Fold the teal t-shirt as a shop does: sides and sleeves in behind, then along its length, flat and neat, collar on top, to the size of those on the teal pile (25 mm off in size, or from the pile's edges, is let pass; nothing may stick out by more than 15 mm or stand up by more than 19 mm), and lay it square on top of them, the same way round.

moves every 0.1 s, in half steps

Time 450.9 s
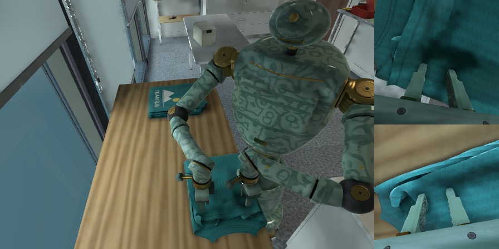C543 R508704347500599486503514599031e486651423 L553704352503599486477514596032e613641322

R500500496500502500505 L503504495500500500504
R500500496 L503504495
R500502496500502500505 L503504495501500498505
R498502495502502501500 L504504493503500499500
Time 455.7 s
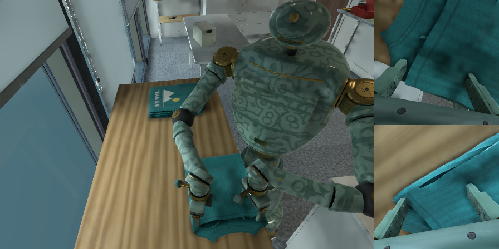C543 R506703339499600496522504597096e491647412 L556703345501600496466504594096e622640319

R500464500500500500505 L500464500500500500505
R502458501 L501458503
R500456500500500500504 L500456500500500500504e498480492
R497456501 L500458500
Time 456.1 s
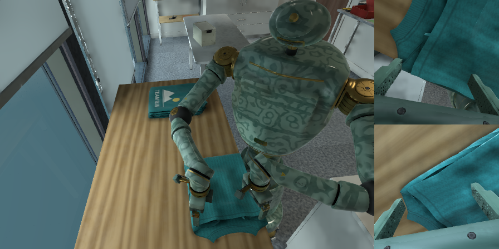C543 R505695339499600496522504597105e489643411 L556695345501600497466504594105e622635317

R500458500500500500503 L500458500498500499504
R502458501 L500458500
R502460501 L500460500500500500500
R500468500 L500468500
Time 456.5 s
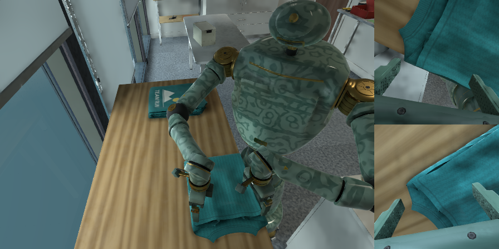C543 R506686339499600496522504597108e487638410 L556686345501600496466504594109e621629315

R499480502 L502478501
R501490503
hold
L500498500
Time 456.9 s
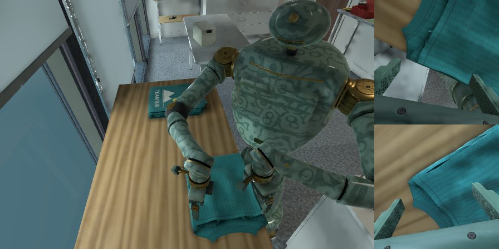C543 R506683339499600496522504597108e486637410 L556684345501600496466504594109e621627315

hold
hold
B503500505
B509499512
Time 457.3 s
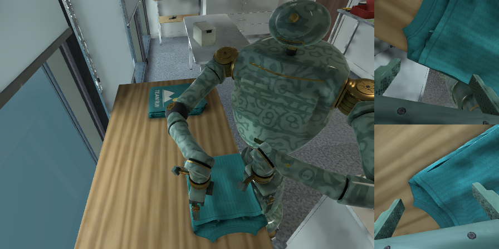C543 R506683338499600496521504598108e486637409 L557683344501600496465504594109e621627315

B514499519
B517499523
B517500524
B515499520
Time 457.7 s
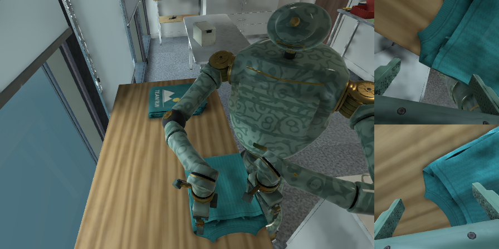C543 R508684326500600496515504599108e484637397 L559683335502600496459504591109e625627311

B510499513
hold
hold
hold
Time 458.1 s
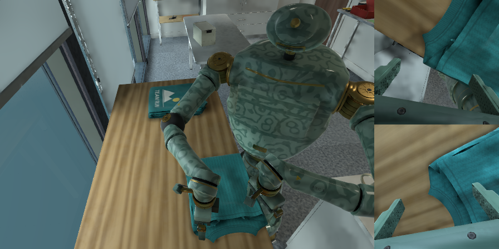C543 R509683324500600496514504599108e483637393 L559683334502600496457504590109e626627310

hold
hold
R500502500500498500500 L500502500500502500500
R501504503502496501497 L502504501502504501496
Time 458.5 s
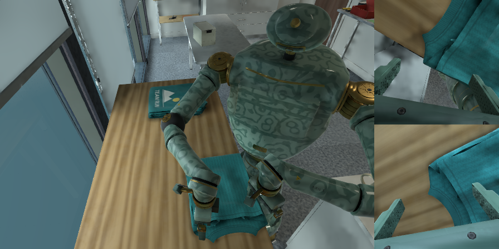C543 R509684324500600496513504599108e483637393 L559684334502600496458504591107e626627310

R501510503504494500500 L502510501503506502500
R500514500504494500494 L501516498504508500496
R500518500504492500500 L501520498506512501500
R499522502505488498495 L501522498505514503495
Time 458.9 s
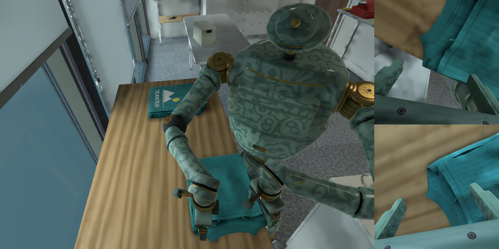C543 R509687324500600500507500600095e485638392 L559687333501600500465500594096e628631311

R499522502507488499500 L503524499505514503500
R499522502506488501495 L503522499506514501495
R499522502506488501500 L503522499508514502500
R497524501507488499495 L503524499508514502495
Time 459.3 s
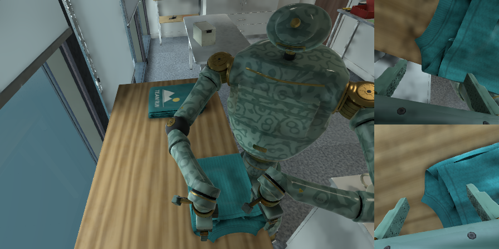C543 R508692324500600505498495600085e488640391 L559692333499600505475495597086e630635312

R497522501507488499500 L503524499506514501500
R499522502506488501496 L503522499505514503496
R499520502504490500500 L501518498505512503500
R499516502504492500500 L501516498505510503500
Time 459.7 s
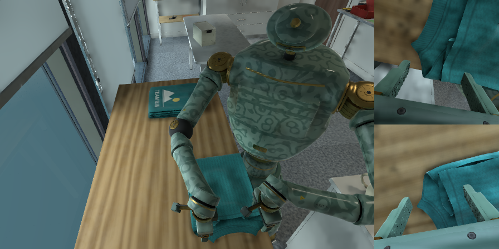C543 R508697324499600509490490599082e491641389 L560697332499600509484490598082e632639313

R499510502504494500500 L500512500503508502500
R500508500502496501500 L502510501
R500508500 L501508503500502500500
R500508500 L499508502
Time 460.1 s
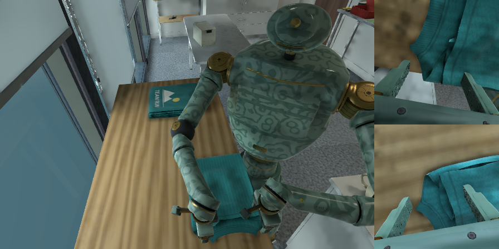C543 R508699324499599511488489599082e492642389 L560699332498599511488489599082e632641314

R499512502 L500512500
R500516500 L502516501
R502516501 L502518501
R502516501 L499516502
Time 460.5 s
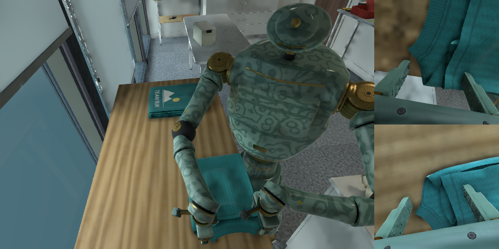C543 R508703324499599511488489599082e493643389 L560703332499599511488489599082e632643315

R502514501 L500512500
R500510500 L502510501
L502506501
hold
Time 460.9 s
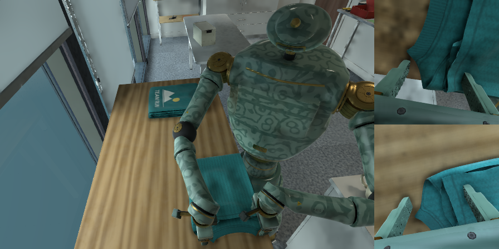C543 R508705324499599511488489599082e494644389 L560705332498599511488489599082e633644316

hold
hold
R502504501 L500502500
R502506501 L500504500
R499506502 L500506500
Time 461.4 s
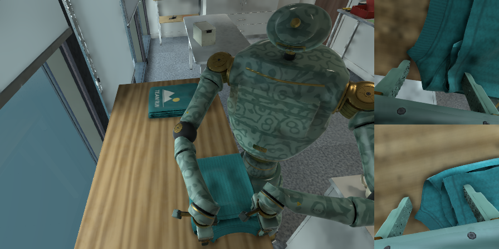C543 R508705324499599511488489599082e494644389 L560705332498599511488489599082e632644316

R499506502 L502504501
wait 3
R500500500
hold
R500502500498500499500 L500504500
